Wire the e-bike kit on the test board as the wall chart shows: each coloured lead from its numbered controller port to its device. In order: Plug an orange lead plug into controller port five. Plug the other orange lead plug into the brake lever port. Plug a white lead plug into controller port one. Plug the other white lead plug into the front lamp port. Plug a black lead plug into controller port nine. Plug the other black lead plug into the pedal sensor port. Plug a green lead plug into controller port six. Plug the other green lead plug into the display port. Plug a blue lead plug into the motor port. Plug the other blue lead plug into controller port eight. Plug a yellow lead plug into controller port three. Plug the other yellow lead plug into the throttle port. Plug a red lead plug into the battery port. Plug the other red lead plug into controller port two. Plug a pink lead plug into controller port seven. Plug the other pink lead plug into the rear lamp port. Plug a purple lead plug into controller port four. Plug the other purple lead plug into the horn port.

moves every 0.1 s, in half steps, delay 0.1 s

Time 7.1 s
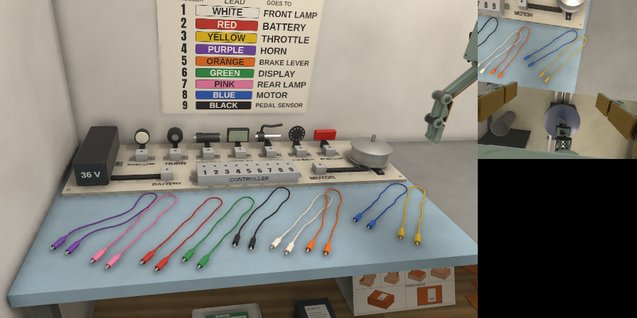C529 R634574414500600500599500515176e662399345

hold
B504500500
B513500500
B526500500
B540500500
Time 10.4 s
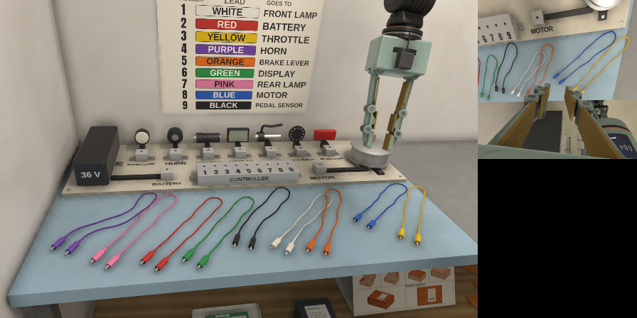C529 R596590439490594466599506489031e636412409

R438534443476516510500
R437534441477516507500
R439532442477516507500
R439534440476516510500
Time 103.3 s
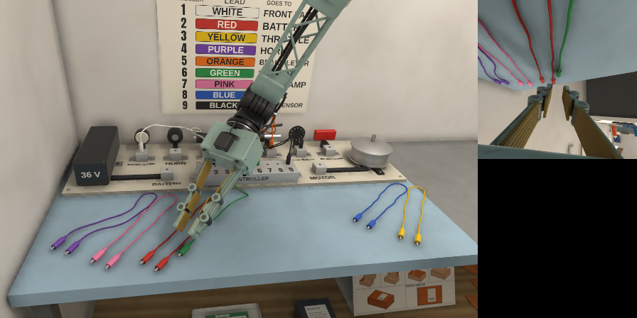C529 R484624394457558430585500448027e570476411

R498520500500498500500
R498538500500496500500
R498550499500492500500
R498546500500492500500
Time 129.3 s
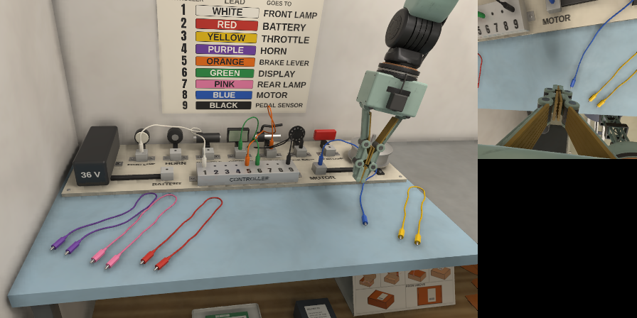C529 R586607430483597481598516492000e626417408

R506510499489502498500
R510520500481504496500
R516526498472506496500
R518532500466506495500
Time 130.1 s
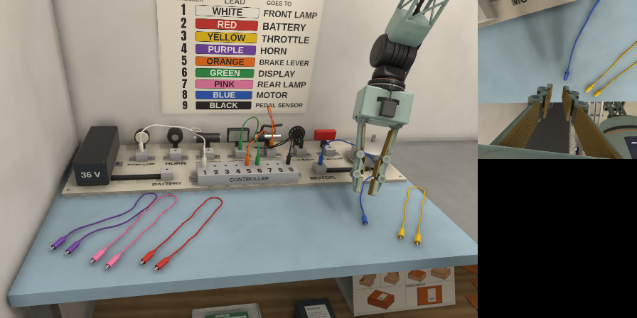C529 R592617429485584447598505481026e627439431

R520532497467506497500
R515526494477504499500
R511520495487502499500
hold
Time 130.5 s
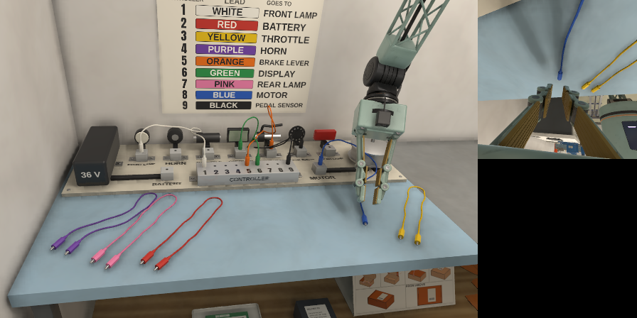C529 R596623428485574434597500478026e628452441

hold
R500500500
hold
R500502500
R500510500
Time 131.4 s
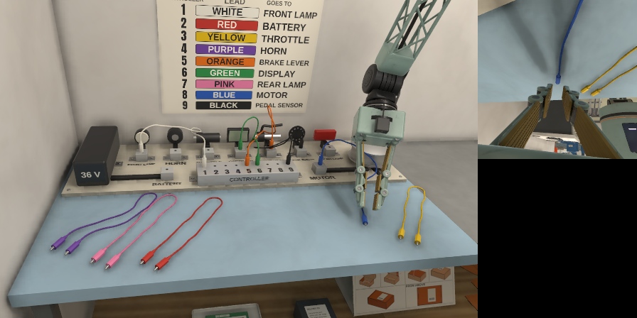C529 R596627428485574434597500478026e627456443

R500530502
R502520500
R500512500
hold
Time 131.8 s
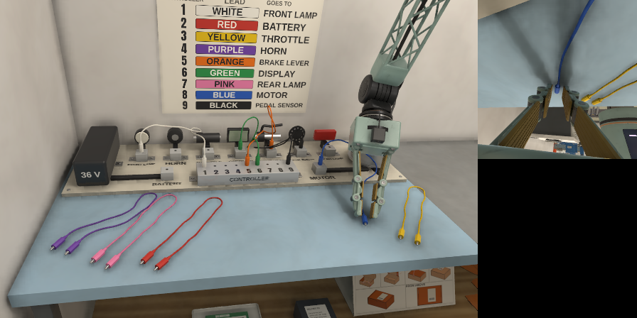C529 R596634428486573433598500479026e626462446

hold
R500504500502500500490
R500504500502500500490
R500504500500500500490
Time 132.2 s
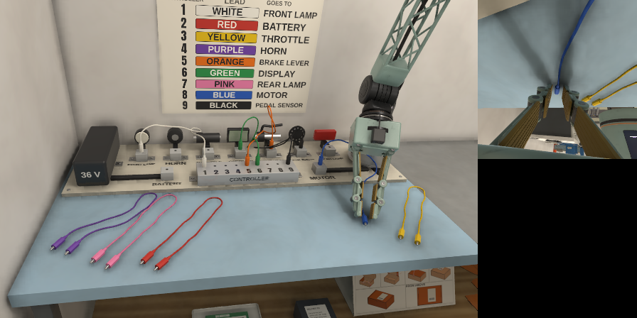C529 R596634428486574434598500479019e626462446

R500502500500500500492
R500502500500500500492
R500502498502500500494
R500502500500500500494
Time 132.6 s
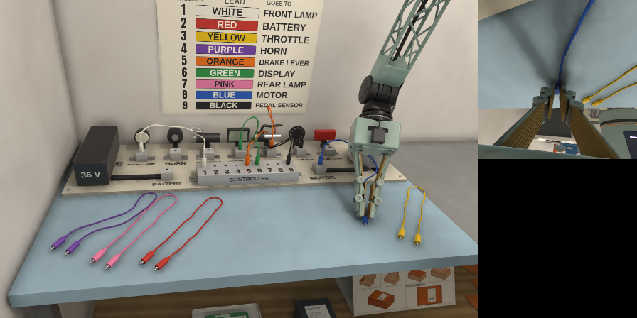C529 R596634428485574434598500479012e626462446

R500502500500500500494
hold
hold
R500492498504500501500
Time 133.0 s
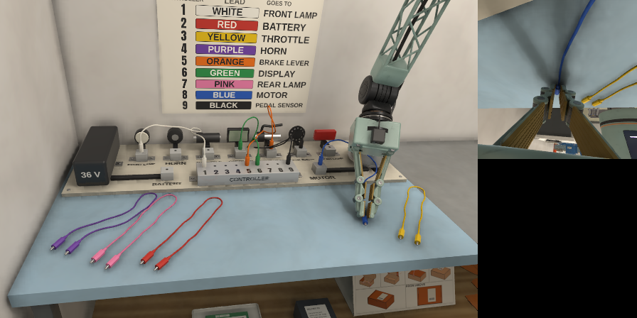C529 R596634429485574434598500478011e626462446

R500478498506500501500
R501458496515502501500
R500444498525502502500
R497434497533500503500
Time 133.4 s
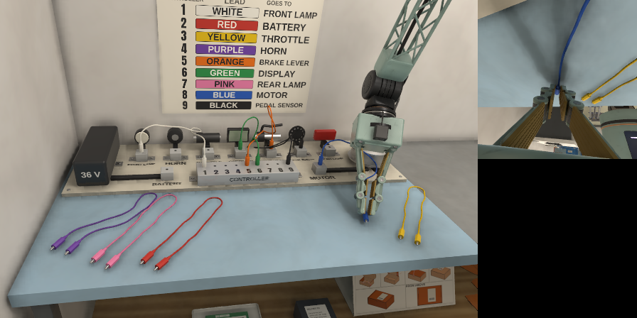C529 R596629428484578439597503478011e628450440

R494430499537500502500
R482436504537498502500
R472442511535496502500
R460452515535494502500
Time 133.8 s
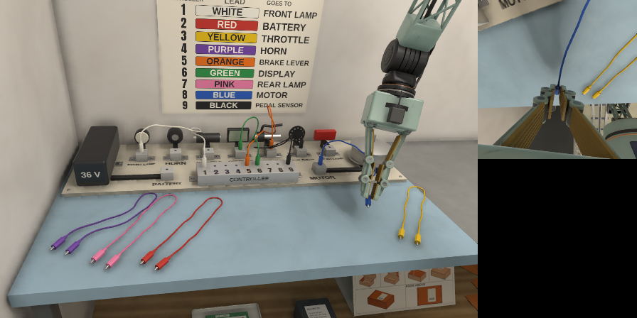C529 R594617428482589459597510479011e629431426

R453458519535492502500
R446468525538492504500
R443474528538492504500
R439478530538492504500
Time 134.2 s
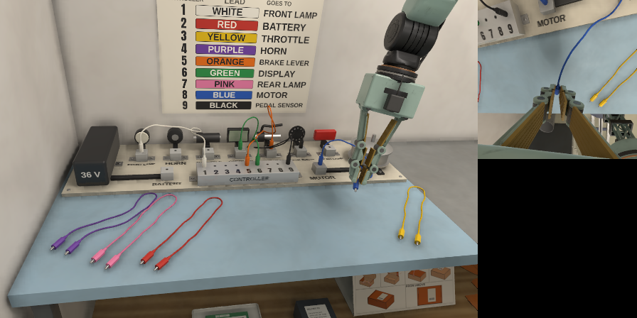C529 R584608433481597484598517488011e624416406

R435480531537492502500
R432482534537492502500
R432482534540492503500
R432482534540492503500
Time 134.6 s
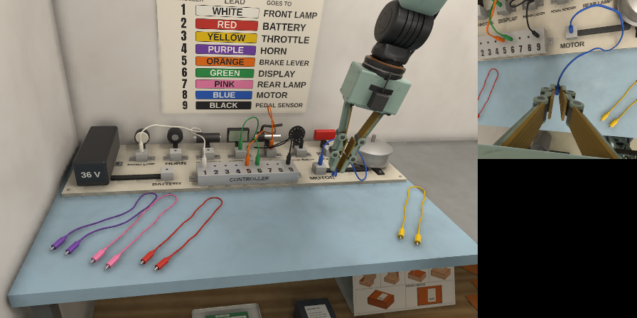C529 R571604439481598507598519499011e616413396

R430480537541494501500
R428482543541494501500
R427484550541496501500
R436492554541496499500
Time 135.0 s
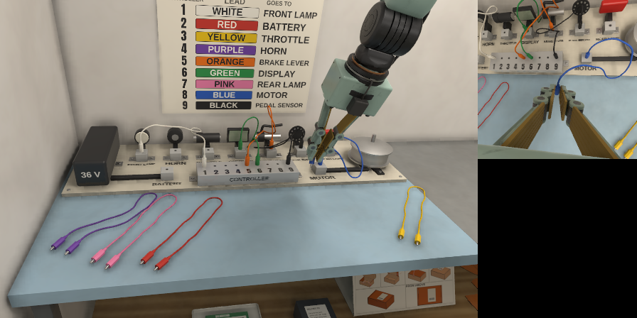C529 R557601447479592532598519509011e606414388

R443498562541498499500
R453508570542500496500
R463518570542504494500
R471536560541504491500
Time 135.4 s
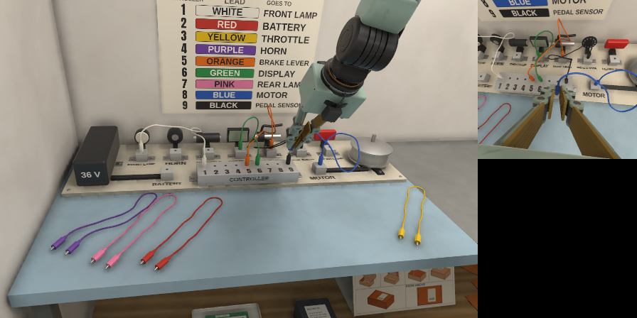C529 R547600458480583552598514515011e597420387

R478550546540502489500
R488560527530500487500
R494558512518500490500
R500548502509500494500
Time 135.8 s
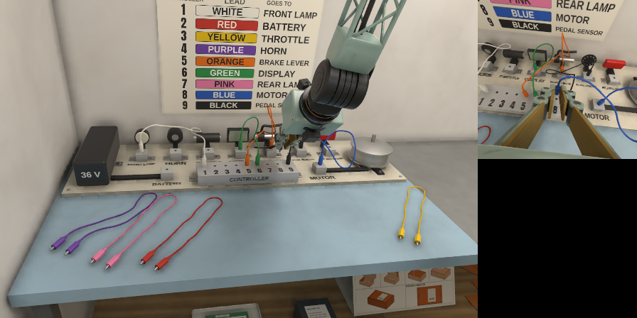C529 R542610469487569571599502516011e579440390

R502534500
R502518500
hold
hold
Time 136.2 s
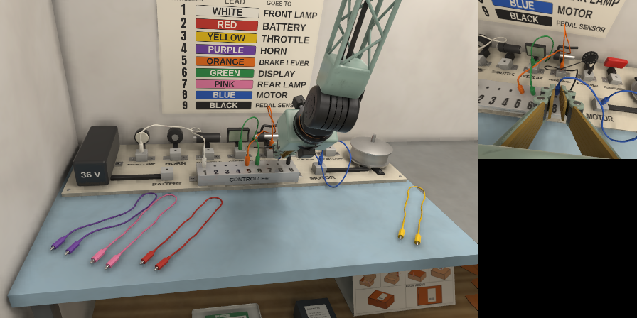C529 R542616469488567573599500516011e576444391

hold
hold
R500506498506500501500
R500512498511500502500
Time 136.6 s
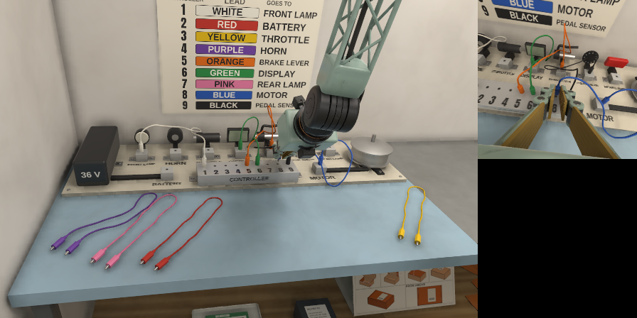C529 R542616469488568573599500516011e576444391

R500516498511500502500
R500516498
R500516500
R500518500
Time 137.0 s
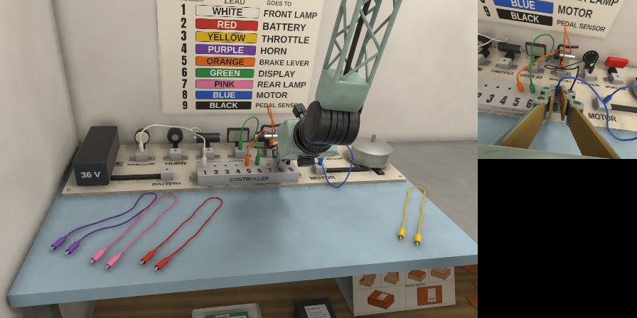C529 R542619468487564576599500516011e572449391

R500522500
R500524500
hold
hold
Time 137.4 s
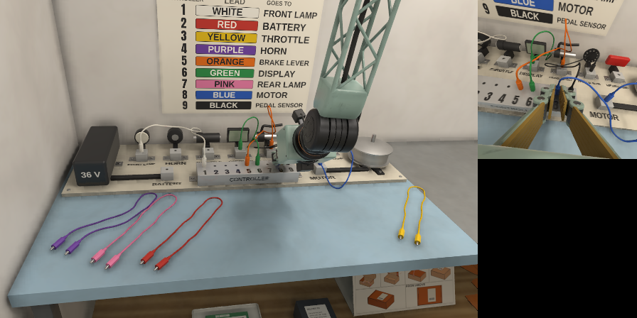C529 R542621468487562577599500516011e570453392

R500504500
R500498500
hold
hold
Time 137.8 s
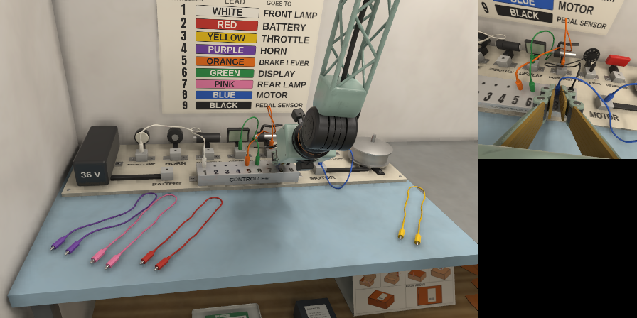C529 R542621468488564576599500516011e571452392

R500500500500500500510
R500500500500500500509
hold
hold
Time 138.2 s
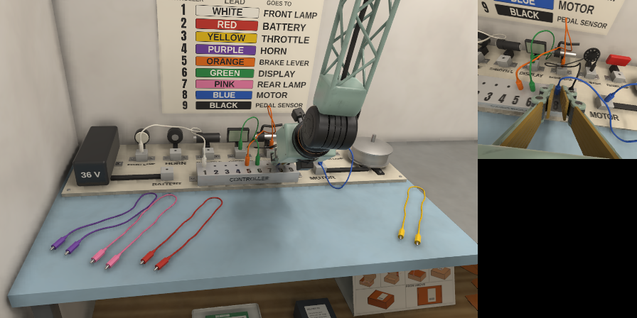C529 R542621468488564576599500516021e571451392

hold
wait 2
R502494491
R504486483
R507474470496498501500
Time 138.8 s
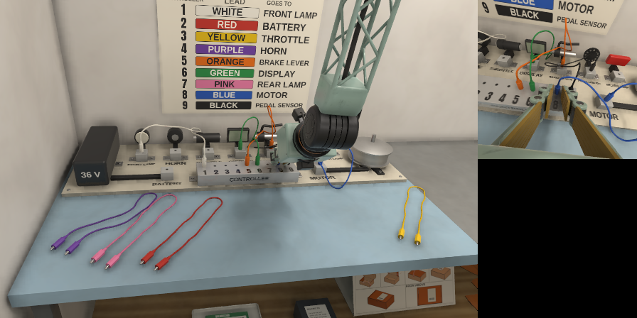C529 R543620467487564576599500516021e571450391

R511466460488498501506
R522464454478500503500
R534468451468502503500
R546476452462504505500
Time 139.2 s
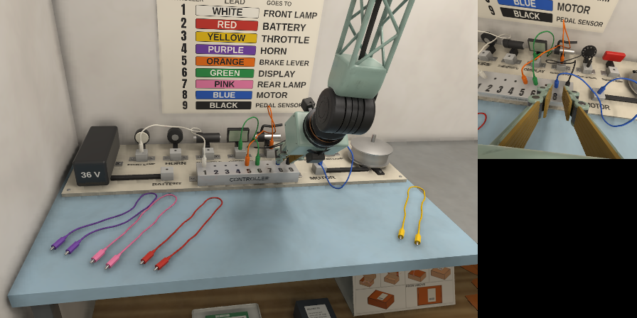C529 R547613458486572568599504516027e579437387

R553482455462504505500
R558490458462506503500
R561494461460508503500
R565496462460508503500
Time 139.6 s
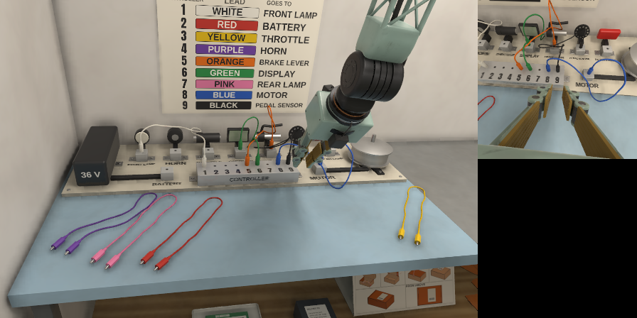C529 R558611449486586549599511510027e594424388

R565498462460508503500
R565498462460508503500
R565500462462510503500
R567500462462510503500
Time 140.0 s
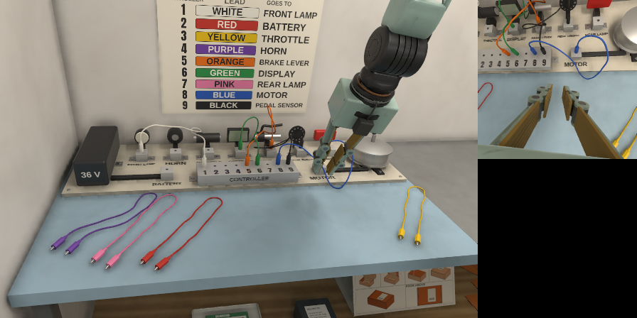C529 R571610441485595527599515501027e608416393

R567504462460510503500
R570504463460512503500
R569506461458512506500
R567506460458512506500
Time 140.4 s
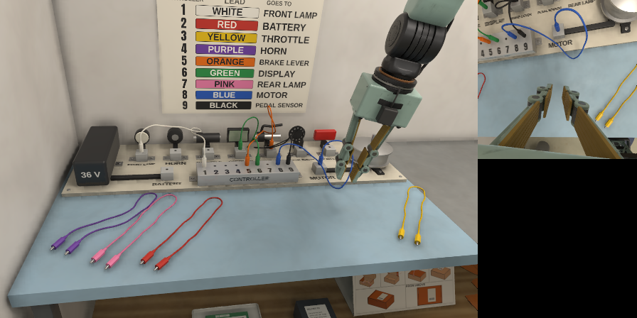C529 R584610433484599504598516489027e620414401

R566504464460514505500
R562504465460514503500
R560504466460512503500
R560504468460512505500
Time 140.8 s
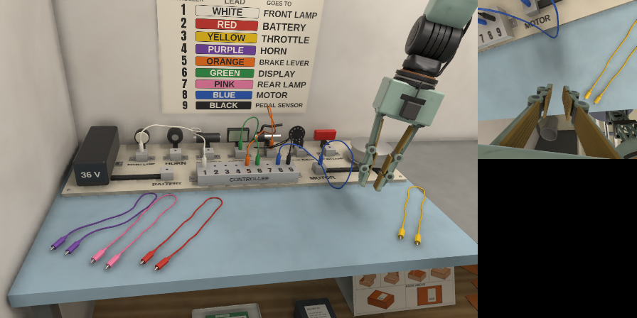C529 R597610426480596480596515475027e632417412

R558504468460514505500
R555508471460514505500
R549512474460512505500
R546516475461512507500
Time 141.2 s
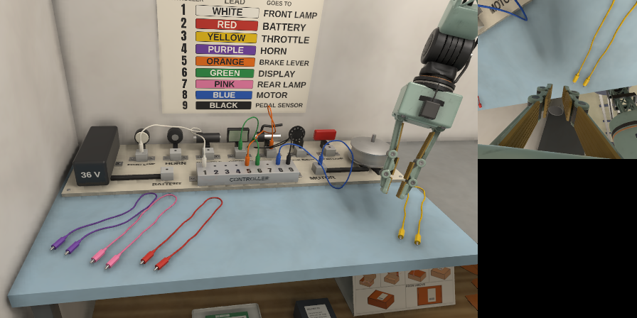C529 R608611420473587459592511463027e643424425

R544520478461512507500
R537526483461512507500
R530534487461510509500
R517540494461506511500
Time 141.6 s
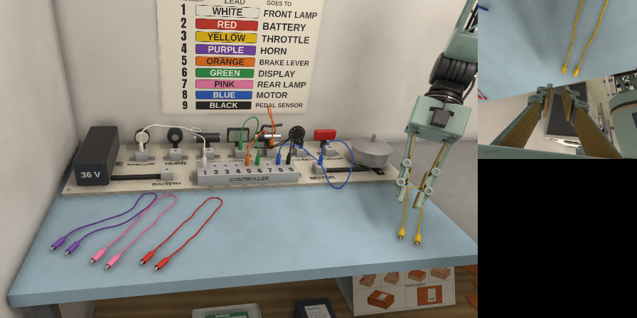C529 R615616416464572440588504453027e652440442

R508542498465504510500
R502536501475504506500
R500526500486502503500
R500512500
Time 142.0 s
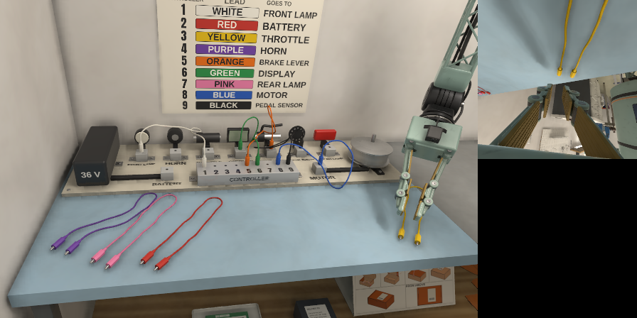C529 R617623416460558429587500451027e655458454

hold
hold
hold
R500520500
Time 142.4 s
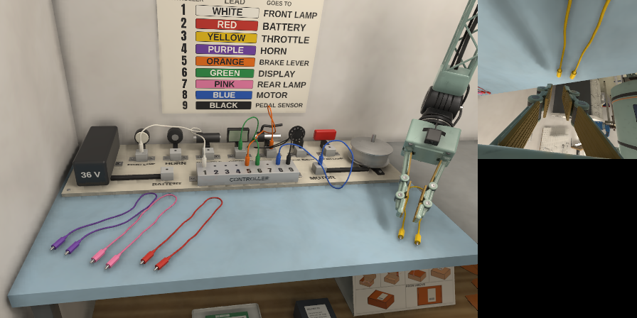C529 R616624416460558429587500451027e656459454

R500538500
R500550500500498500500
R500546500
R500534500500498500500
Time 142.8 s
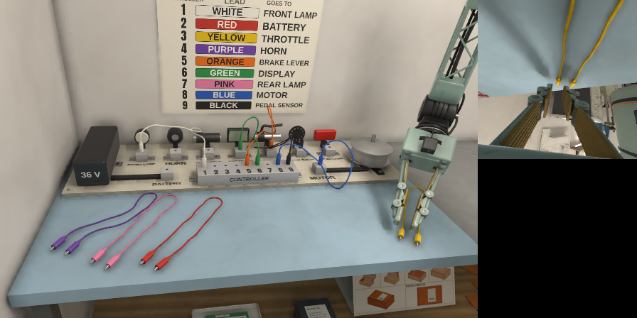C529 R616632416460557428587500452027e654467458

R500522500
R500510500
hold
R500504500502500500490
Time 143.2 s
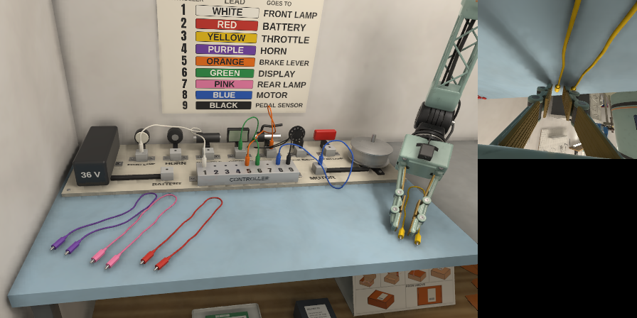C529 R616635416460557428588500452027e654470459

R500504500502500500490
R500504500502502500490
hold
R498502500500500500491
R498502500500500500492
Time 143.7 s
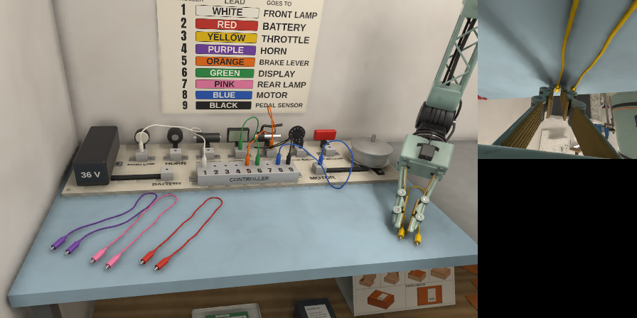C529 R617635416460557428587500451017e654470459

R498502500502500500492
R500502498502500500494
R500502498500500500494
R500502500500500500494
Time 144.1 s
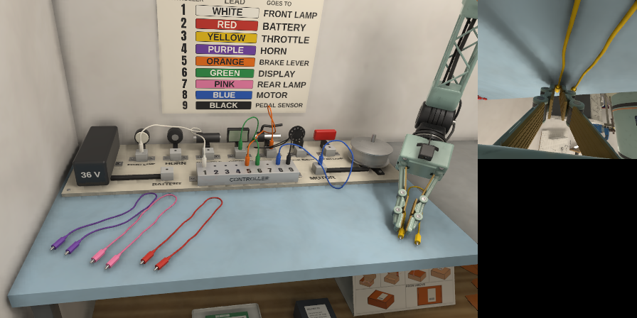C529 R616635416460557428587500451011e654470459

hold
hold
R500488498502498500500
R500472498506498499500
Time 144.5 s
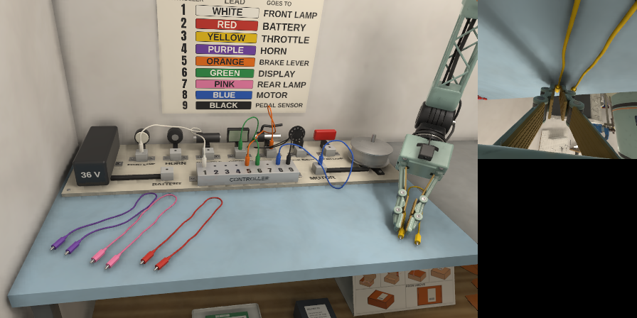C529 R616635416460557428587500451011e654469459

R500444498514496497500
R495424497521492495500
R476414495527490494500
R453418492529488493500
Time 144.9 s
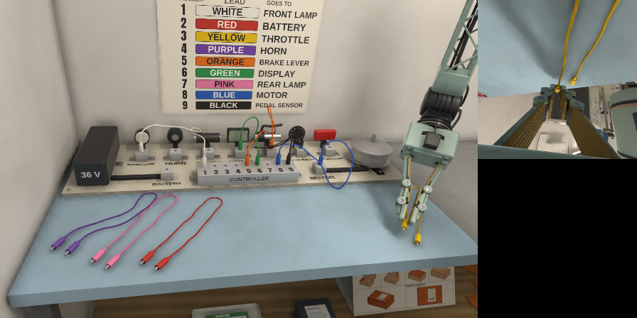C529 R616623416463566434589504454011e651447447

R424436491527488494500
R401456488528488496500
R386476487528490496500
R384488488530490497500
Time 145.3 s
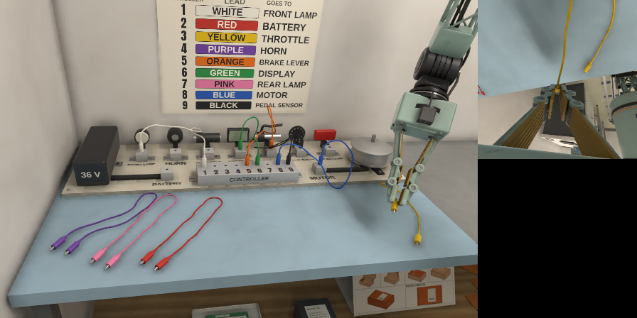C529 R602612414471578445592508462011e639432431

R386492487531492499500
R384492488531492499500
R386492487533492499500
R384492488533492499500
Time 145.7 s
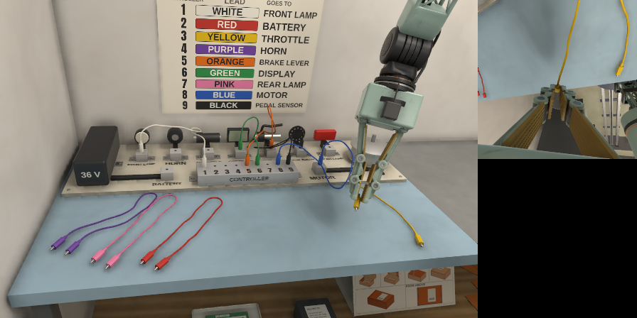C529 R575609411479590462596511473011e616422407

R384494488533492499500
R382494488532492497500
R384494494532492497500
R384490504533492499500
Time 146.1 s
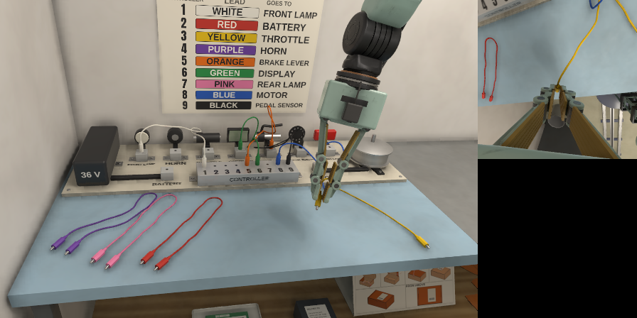C529 R552608409484597481598512482011e600419389

R394488522531490499500
R406486538529492500500
R420486555529492500500
R431484567529492500500
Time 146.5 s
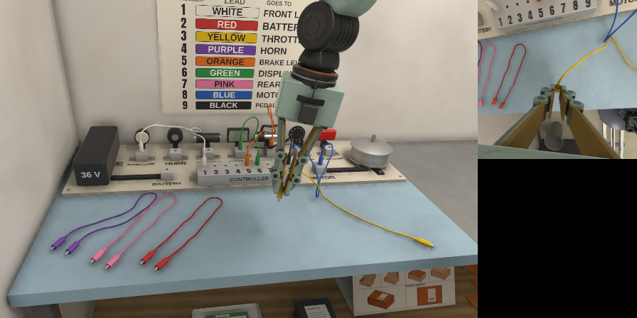C529 R533606412488599498599512490011e592420380

R440484577530492497500
R444484587532492497500
R445484593534492496500
R447484598536492496500
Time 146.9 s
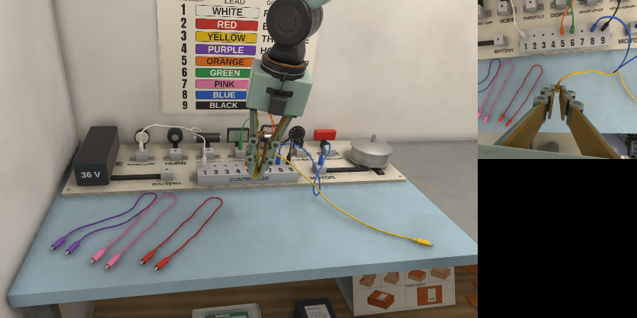C529 R520602427490598514599511498011e587423378

R448488604538490495500
R451500608538490495500
R457510606538490497500
R466526592538492497500
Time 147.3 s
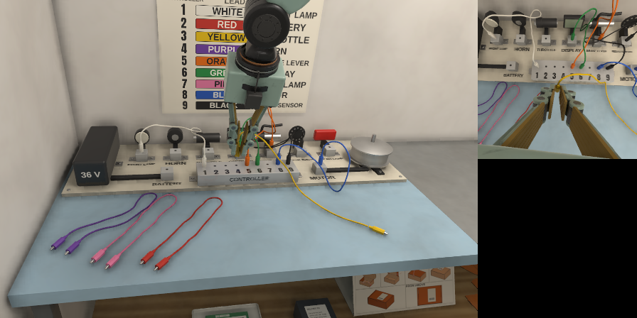C529 R509600446492594534600506508011e580430379

R474540574536492498500
R483554549532492497500
R494562526524494499500
R500556510
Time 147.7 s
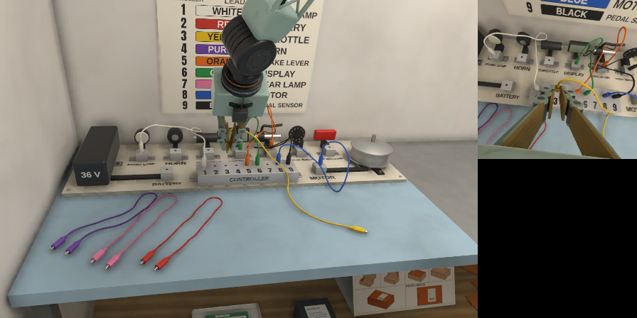C529 R503607461492585551599501514011e572441381

R503540505508498500500
R505524505
hold
hold
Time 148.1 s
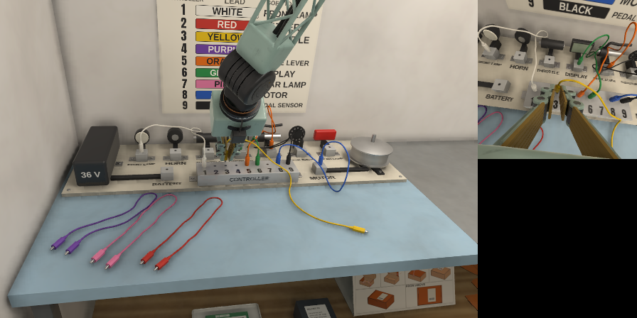C529 R502616462491581557599500516011e567448382

hold
R502502500
hold
hold
R500506500
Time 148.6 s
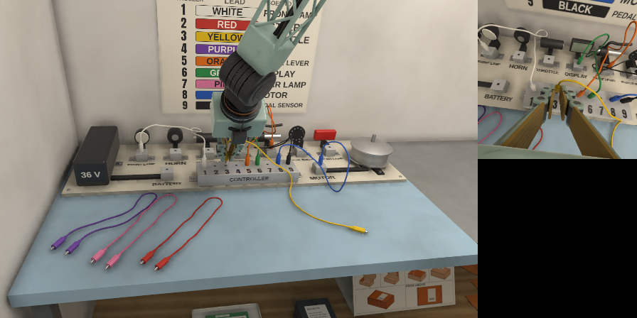C529 R503616462491582557599500516011e567448382

R500512500
R500516500502500500500
R502516500
R502516500
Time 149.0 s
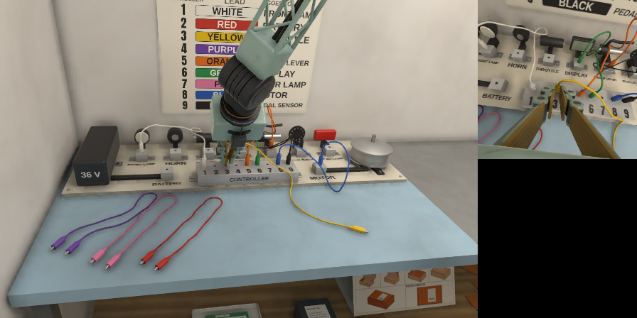C529 R503619462491581558599500516011e566450382

R502518500
R500522500
R500524500
R500522502
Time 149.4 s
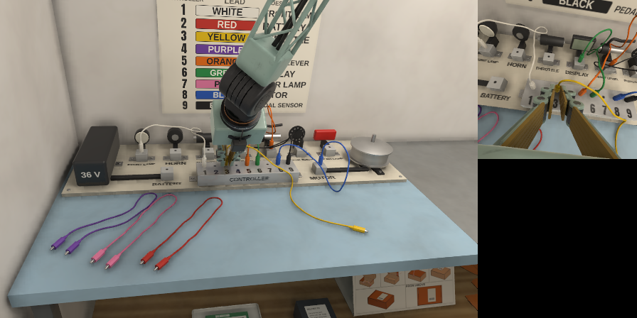C529 R503621462491581558599500516011e564452383

R500512502498500500500
R502504500
R502498500
hold
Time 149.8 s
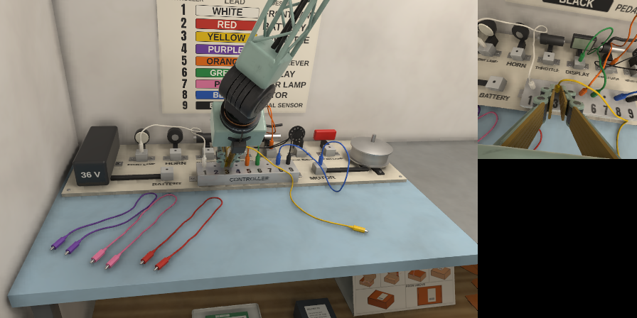C529 R503621462491581558599500516011e565452383

hold
R502500500500500500510
R500500500500502498509
hold
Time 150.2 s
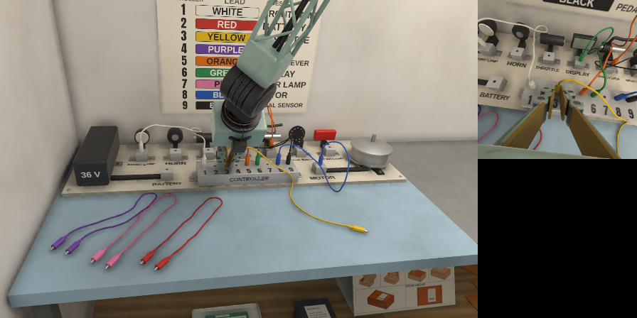C529 R503621462490581558599500516014e565452383

hold
hold
hold
hold
R503490493
